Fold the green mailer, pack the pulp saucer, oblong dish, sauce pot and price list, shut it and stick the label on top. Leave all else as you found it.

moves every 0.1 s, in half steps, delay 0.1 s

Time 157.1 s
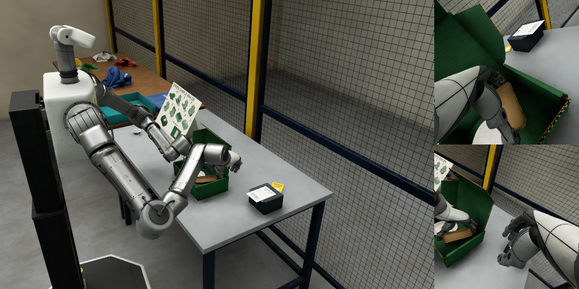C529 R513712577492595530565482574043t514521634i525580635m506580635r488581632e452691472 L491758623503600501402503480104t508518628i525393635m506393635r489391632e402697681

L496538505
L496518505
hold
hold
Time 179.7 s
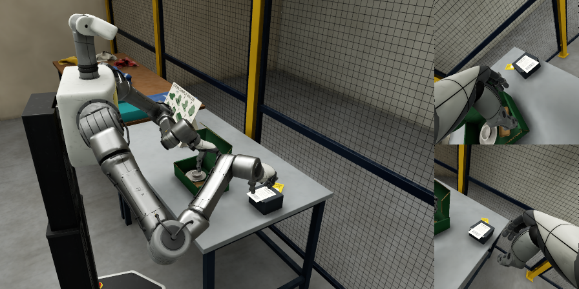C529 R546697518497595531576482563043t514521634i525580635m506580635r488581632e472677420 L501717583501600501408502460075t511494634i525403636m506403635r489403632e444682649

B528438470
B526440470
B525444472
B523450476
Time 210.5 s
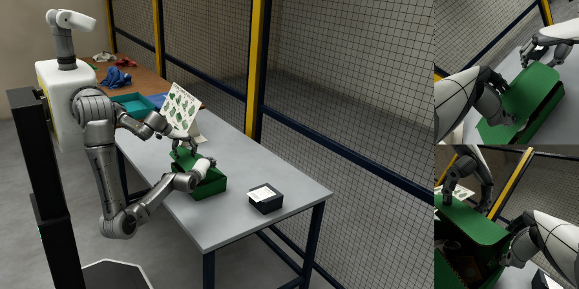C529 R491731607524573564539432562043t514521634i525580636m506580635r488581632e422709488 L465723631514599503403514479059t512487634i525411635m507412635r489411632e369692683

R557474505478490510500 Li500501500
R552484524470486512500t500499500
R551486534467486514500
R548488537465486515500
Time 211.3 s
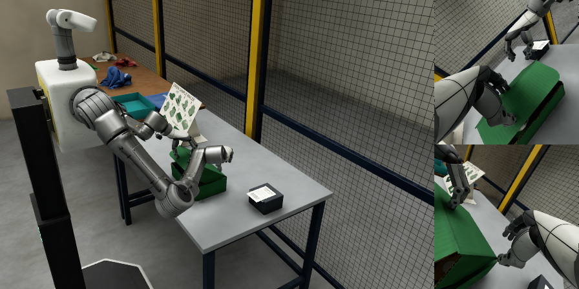C529 R511727618500595531533471590043t514521634i525580636m506580635r488581632e473683500 L465723631513599503403514479059t512487634i525412635m507412635r489411632e368692683

R489518591485474506500
R478522601490472506500
R473524604490472506500
R471524605490472506500
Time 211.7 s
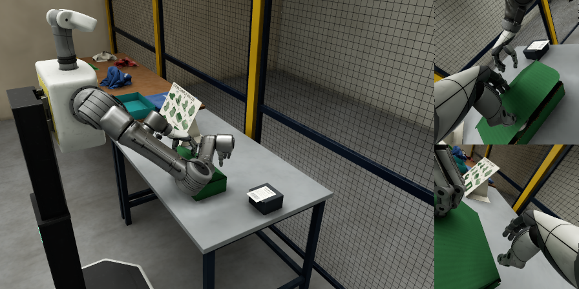C529 R508732637490598520516482597043t514521634i525580636m506580635r488581632e484675523 L465723631513599503403514479058t513486634i525412635m507412635r489411632e368692683

R472526607490472506500
R471530601490474503500
R469544572492482502500
R468558536497488502500
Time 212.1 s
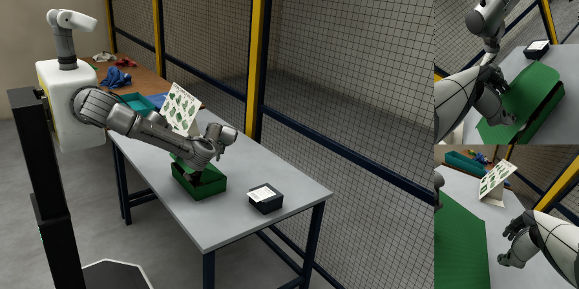C529 R502739658483598509497490599043t514521634i525580636m506580635r488581632e482670552 L465723631513599503403514479058t513486634i525412635m507412635r489411632e369692683

R473556506
R479542491
R487522489 Lt500500501
R493506495499500498500
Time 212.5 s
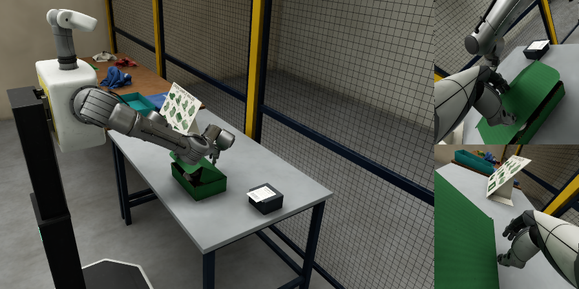C529 R498750660482598508493491599043t514521634i525580636m506580635r488581632e477674555 L465723631514599503403514479058t513486634i525411635m507412635r489411632e368692683

hold
hold
Lt500500499
hold
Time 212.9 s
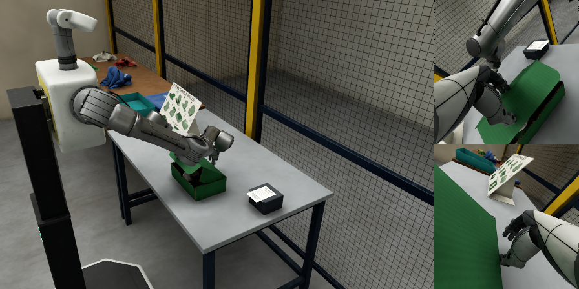C529 R497750660482598507493492599043t514521634i525580636m506580635r488581632e477674556 L465723631513599503403514479058t512486634i525412635m507412635r489411632e368692683

R498498497 Lt500501499
R497498495 Li501500501
hold
hold
Rt500499500
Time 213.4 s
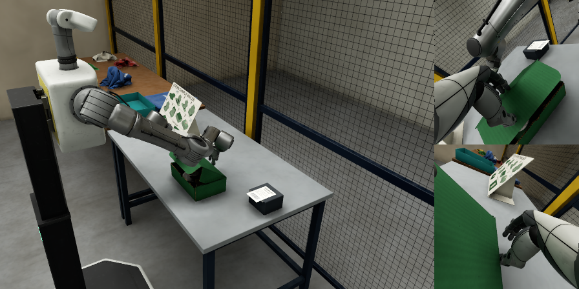C529 R497750660482598507493492599042t514522634i525580636m506580635r488581632e477674555 L465723631513599503403514479059t512487634i526412636m507412635r489411632e368692683

Li500500499
L499500498501500497500t500499500i499500499
Rt500498499 L494502497503500489500
L485504494504500479500
Rt500498500 L483504494504502475500
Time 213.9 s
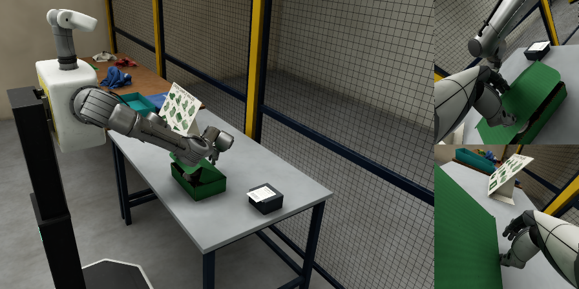C529 R497750660482598507493492599043t514521633i525580636m506580635r488581632e477674555 L464724631521598504405521479059t512487634i525412635m507412635r489411632e364694682

L484506495506502474500
L498514501506500474500
L512522509505500472500e468512492
L529522518505502477500e482506496
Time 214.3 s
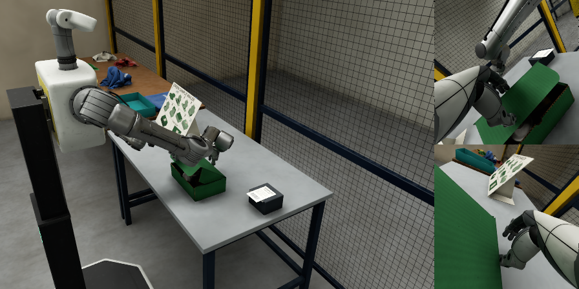C529 R497750660482598507493492599044t514520634i525580636m506580635r488581632e477674555 L465726631539592508410539481060t512488634i525411635m507412635r489411632e356697680

L533522523504502479500t500498501e490506494
Rt500501500 L514536513504500475500e469520476
L487554498507498467500e445534459
L479552491506500469500t501497500e448532460
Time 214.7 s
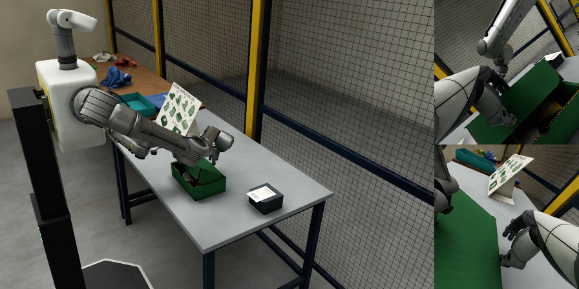C529 R497750660482598507493492599043t514521634i525580636m506580635r488581632e477674555 L468733634554583512419556482060t512488634i525412635m507412635r489411632e349701675

L484538491505502477500t501497500
L493520495
Lt500497500
hold
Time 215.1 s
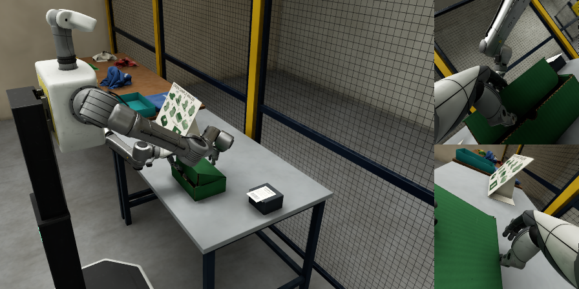C529 R497750660482598507493492599043t514521634i525580636m506580635r488581632e477674555 L466738633562577513424564484059t512487634i525411635m507412635r489411632e344704672

hold
Rt500500501 L495506496496500514500i500502500
L491514491494502526500
L492512490494502531500
Rt500501500 L496506493494502531500t500496499r500503500
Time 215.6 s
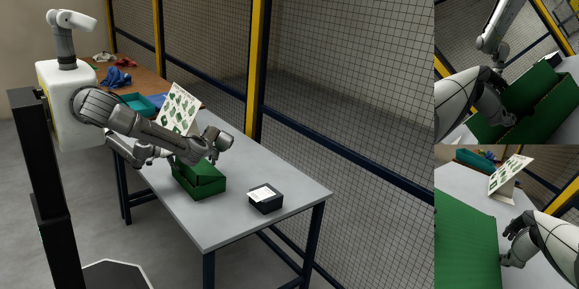C529 R497750660482598507493492599043t514521635i525580636m506580635r488581632e477674555 L465740632553584510417554483059t513486634i525410635m507411635r489411632e346703673

L495504496494500531500t500496499i500504500m500502500r500505500
Rt500500499 L495504496496500530500t499499499i500502500
R499498498 L496506497497500527500t499501500i500501500m500502500e541482521
L498508497496500525500t498503500i500500501
